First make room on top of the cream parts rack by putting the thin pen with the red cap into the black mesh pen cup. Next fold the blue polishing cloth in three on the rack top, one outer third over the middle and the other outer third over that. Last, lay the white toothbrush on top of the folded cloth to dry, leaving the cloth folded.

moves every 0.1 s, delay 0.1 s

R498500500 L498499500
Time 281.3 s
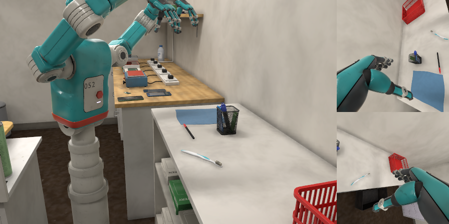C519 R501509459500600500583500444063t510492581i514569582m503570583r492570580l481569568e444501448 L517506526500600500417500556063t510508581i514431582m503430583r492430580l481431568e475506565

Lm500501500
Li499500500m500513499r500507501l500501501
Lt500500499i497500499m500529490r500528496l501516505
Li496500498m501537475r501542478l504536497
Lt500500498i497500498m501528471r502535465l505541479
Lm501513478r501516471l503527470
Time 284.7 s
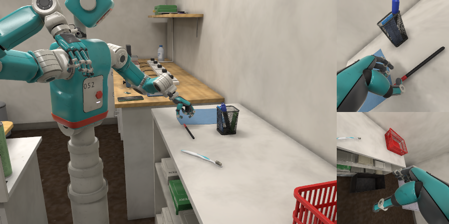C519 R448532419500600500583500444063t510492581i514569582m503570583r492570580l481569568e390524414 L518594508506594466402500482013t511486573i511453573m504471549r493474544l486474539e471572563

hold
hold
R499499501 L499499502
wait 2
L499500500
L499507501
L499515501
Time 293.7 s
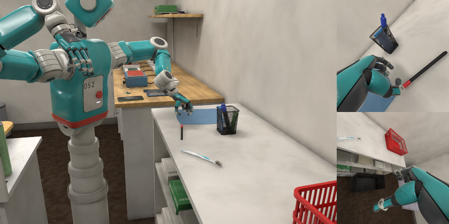C519 R448531419500600500583500444063t510492581i514569582m503570583r492570580l481569568e390524415 L516592507499594467400502506013t510485572i511453573m504471549r493473543l486474539e488533566

L499503501
L499502501
hold
hold
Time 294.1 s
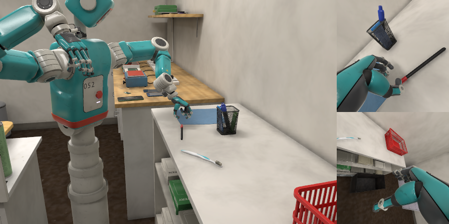C519 R448531419500600500583500444063t510492581i514569582m503570583r492570580l481569568e390524415 L515594507498594466400500505013t510485572i511453573m504471549r493473543l486474539e489533565

L499506501
L497514502
L497517501500499500500e512499485
L498517501e513498484
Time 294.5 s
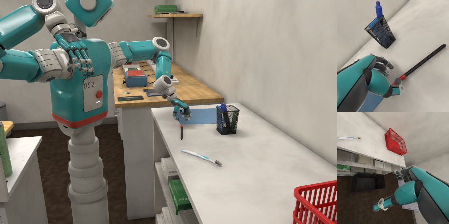C519 R448531419500600500583500444063t510492581i514569582m503570583r492570580l481569568e390524415 L515597507498594466400500505013t510485572i511453573m504471549r493473543l486474539e490534563

L498514501e511500485
L499511501e508500489
L499506501
hold
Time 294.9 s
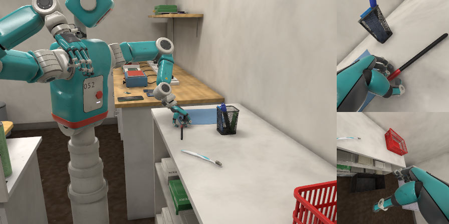C519 R448531419500600500583500444063t510492581i514569582m503570583r492570580l481569568e390524415 L515604507498594466400500505013t510485572i511453573m504471549r493473543l486474539e494534557

hold
Lt501495501i501504501
hold
Li500505500
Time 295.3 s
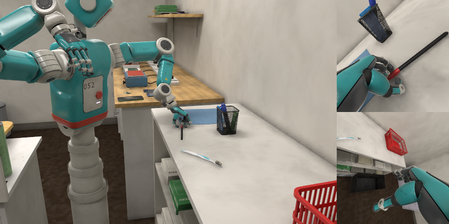C519 R448531419500600500583500444063t510492581i514569582m503570583r492570580l481569568e390524414 L514604507498594466400500505011t511483572i511454573m504471549r493473543l486474539e495534557

Lt500498500i500505500
Li500505500
Lt499499500i500504500
Lt499503500i500504500
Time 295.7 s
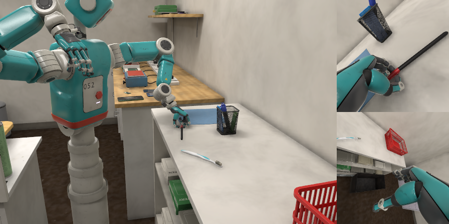C519 R448531419500600500583500444063t510492581i514569582m503570583r492570580l481569568e390524414 L514604507498594466400500505006t512481572i512460573m504471549r493473543l486474539e495534557

Li500504501
Li500504501
Li500504501
Lt499500501i500503500
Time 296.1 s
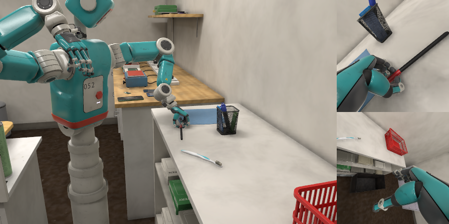C519 R448531419500600500583500444063t510492581i514569582m503570583r492570580l481569568e390524414 L515604507498594466400500505005t512482571i512464573m504471549r493473543l486474539e495534557

Lt500494499i501503498
Lt501490498i502506496m500500498r500500498l500500499
Lt501488496i502508494l500500498
L500499501m500500498
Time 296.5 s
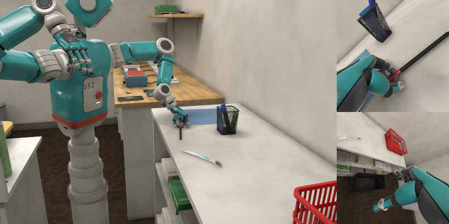C519 R448531419500600500583500444063t510492581i514569582m503570583r492570580l481569568e390524414 L514604507498594466400500505001t512479571i513466572m504471547r493473542l486474538e495534557

L500496500i502509494m500500498r500500498
L500492500t501492497i502508495m500500498l501500498
L499488501t500495499i501505498m500500498r500500498
L499485501t501496499i501504498m500500498
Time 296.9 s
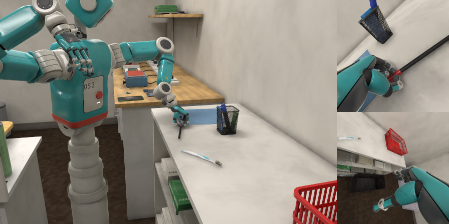C519 R448531419500600500583500444063t510492581i514569582m503570583r492570580l481569568e390524414 L515602507498594466400500504000t511479571i513466572m504471545r493473540l486474536e494533558

L499483501m500500498r500500498l500499499
L499483501t501496498r500499499
L499489500
hold
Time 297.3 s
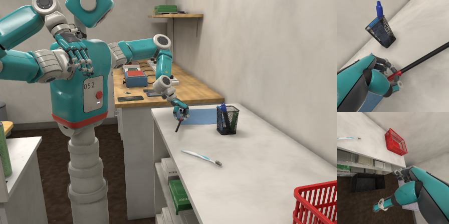C519 R448531419500600500583500444063t510492581i514569582m503570583r492570580l481569568e390524414 L515596507498594466400500504001t511479572i513466573m504471543r494473538l486473535e491530561

L499499501
hold
hold
L501493500501503496500
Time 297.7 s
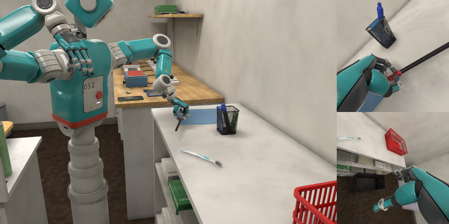C519 R448531419500600500583500444063t510492581i514569582m503570583r492570580l481569568e390524414 L514596507498594466400500504001t511479572i513466573m504471543r494472539l486473535e491530562

L502486500503506492500
L503481500506509490500
L504478499507511488500
L504476499507512486500
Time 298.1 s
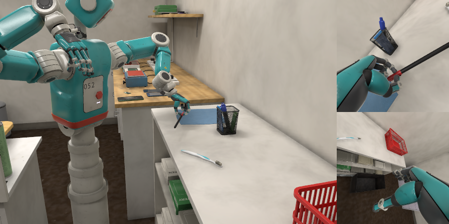C519 R448531419500600500583500444063t510492581i514569582m503570583r492570580l481569568e390524415 L516590507506596472402511515001t511479572i513466573m504471543r494472539l486473535e490528563

L504476499507512486500e497483498
L504477500507512487500
L504477500507512487500
L503477499507511486500
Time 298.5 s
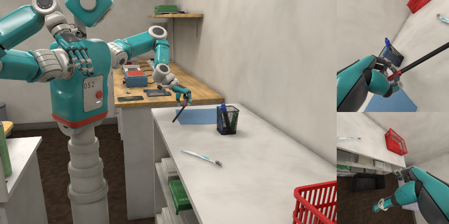C519 R448531419500600500583500444063t510492581i514569582m503570583r492570580l481569568e390524415 L519580506521596479410527534001t511479572i513466573m504471543r494472539l486473535e488522563

L503477499507511486500
L504478500507512487500
L504478500507512487500
L505479499507512486500t502495498i500504498e493484497
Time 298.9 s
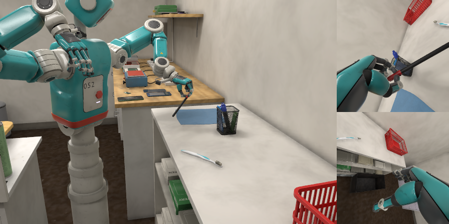C519 R448531419500600500583500444063t510492581i514569582m503570583r492570580l481569568e390524415 L521571506536592484424539552001t511479572i513466573m504471543r494472539l486473535e485515563

L505479499507512486500
L506480500507512486500
L507481500507511486500
L508482499507511487500
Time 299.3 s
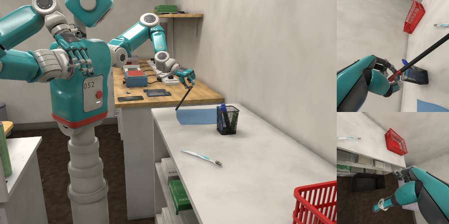C519 R448531419500600500583500444063t510492581i514569582m503570583r492570580l481569568e390524414 L524562505552584486443547568001t512479572i513466573m504471543r494472539l486473535e481509563

L510483499507512487500
L511484499507512486500
L512485499507512486500
L513486499507511486500
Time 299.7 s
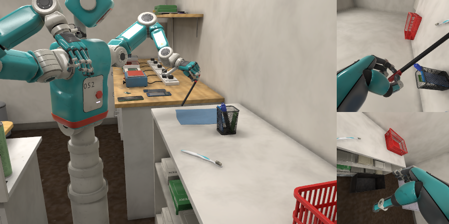C519 R448531419500600500583500444063t510492581i514569582m503570583r492570580l481569568e390524415 L529555505565574484466548581001t512479572i513466573m504471543r494472539l486473535e479508564

L514487498507511487500
L515489498507512487500
L516490498507512486500
L518491498507512486500
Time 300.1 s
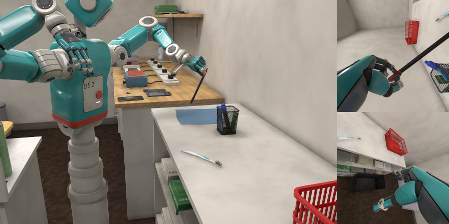C519 R448531419500600500583500444063t510492581i514569582m503570583r492570580l481569568e390524414 L537549503577560478493542591001t512479572i513466573m504471543r494472539l486473535e480514567

L518492498507512487500
L517494498507510488500
L515495498506509489500
L514496498505508490500
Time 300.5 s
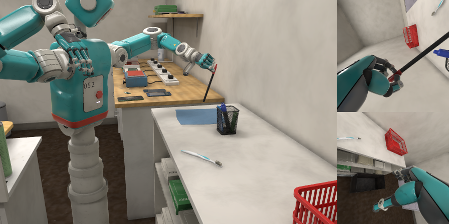C519 R448531419500600500583500444063t510492581i514569582m503570583r492570580l481569568e390524415 L545546502582550472512533594001t512479572i513466573m504471543r494472539l486473535e484522568

L513496501504507491500
L512496501504507491500
L511495499504507491500
L510495497504507492500
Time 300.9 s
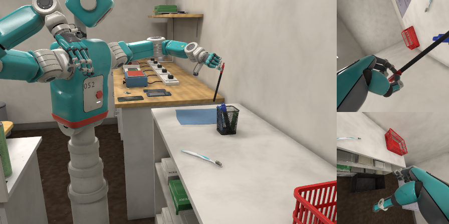C519 R448531419500600500583500444063t510492581i514569582m503570583r492570580l481569568e390524415 L552545501585540466527523593001t512479572i513466573m504471543r494472539l486473535e488531565

L509496497503506493500
L505497498502504495500
L501498499
hold
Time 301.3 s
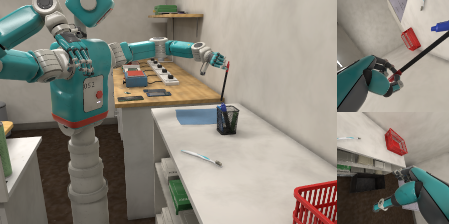C519 R448531419500600500583500444063t510492581i514569582m503570583r492570580l481569568e390524415 L555544501585536462534518592001t512479572i513466573m504471543r494472539l486473535e490531563

hold
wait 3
L497499500
hold
hold
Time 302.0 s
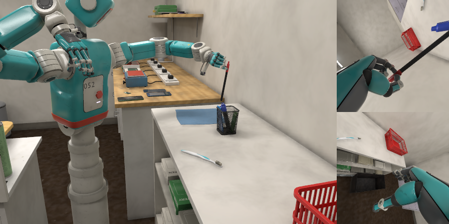C519 R448531419500600500583500444063t510492581i514569582m503570583r492570580l481569568e390524415 L555544500585536462534518592001t512479572i513466573m504471543r494472539l486473535e490531563

hold
L507507502502500500500e505497492
L513516504505501500500e509496487
L511524504e509501488
L504530503502500500500e506507492
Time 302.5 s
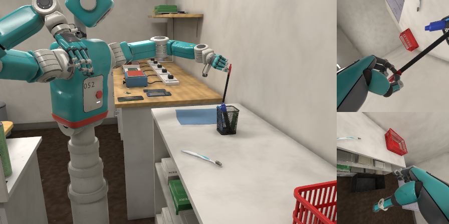C519 R448531419500600500583500444063t510492581i514569582m503570583r492570580l481569568e390524415 L558548501585537462535515593001t512479572i513466573m504471543r494472539l486473535e492530560

L499533501501500500500e505508493
L497533500e506507492
L496532499e507503490
L497529500e507501488
